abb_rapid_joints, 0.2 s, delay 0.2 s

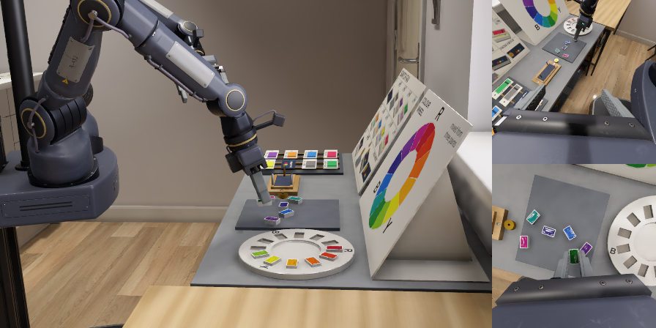R joints 41 31 27 106 127 -30 18, 492 -354 64, 32 1 -95, 2 -100 0, 18. L joints -10 17 -5 112 39 47 75, 429 49 234, 13 -73 -68, -99 -13 -5, 110. Torso joints 461. Camera 234 -1562 453, 18 95 -25, 98 -19 -4
T_ROB_R: MoveAbsJ [41.3,31.4,26.7,105.9,126.6,-30.4,17.9], vmax, fine, tool0;
T_ROB_R: g_MoveTo 17.9;
T_ROB_L: MoveAbsJ [-10.1,16.8,-4.7,112.1,38.5,47.0,75.0], vmax, fine, tool0;
T_ROB_L: g_MoveTo 110.0;
Set_torso [461.1];

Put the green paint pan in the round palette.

T_ROB_R: MoveAbsJ [52.0,29.3,27.0,102.7,132.3,-30.6,12.5], vmax, fine, tool0;
T_ROB_R: g_MoveTo 0.0;
